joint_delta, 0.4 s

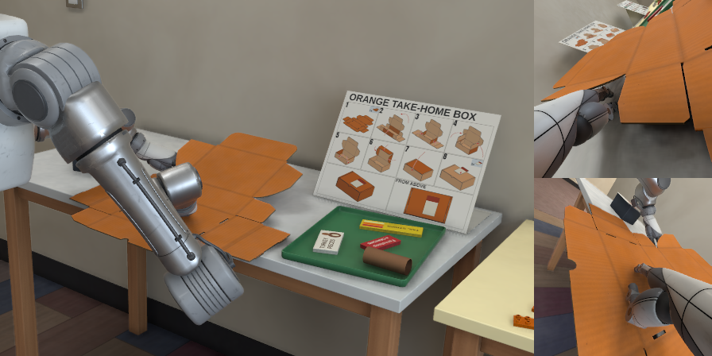R joints 16 34 -48 120 18 -61 18, 519 -87 735, 13 2 -99, 70 70 11, 56, tips 29 92 96, 29 157 102, 4 171 103, -18 159 102. L joints 46 28 -36 60 75 -44 -49, 806 182 737, 26 -10 -96, -50 84 -22, 38, tips 30 -105 101, 29 -152 107, 5 -166 110, -19 -154 108. Torso joints 694. Base. Camera -625 -1091 1394, 79 53 -31, 57 -82 4

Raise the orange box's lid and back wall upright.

R570498494482620369522501t497489514i498492510m504486516r497492509 L498533527552567474372501t499500500i500498496m500501500r500497496 B500500500
